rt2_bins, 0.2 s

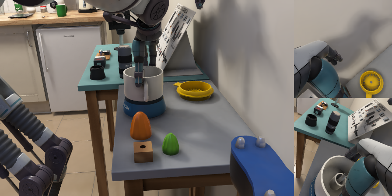R 540 -85 123, -8 0 -100, 4 100 0, 119, tips 21 -17 151, 29 126 154, 6 122 155. L 638 87 311, 0 0 -100, -100 0 0, 119, tips 22 14 152, 30 -130 154, 6 -130 154. Camera 678 -904 399, -14 91 -40, 99 14 -4

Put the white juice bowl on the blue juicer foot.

0 128 128 121 128 128 128 29 128 128 128 128 128 128 128 128 128 128 128 128 128 128 128 0 128 128 128 128 128 128 128 128 128
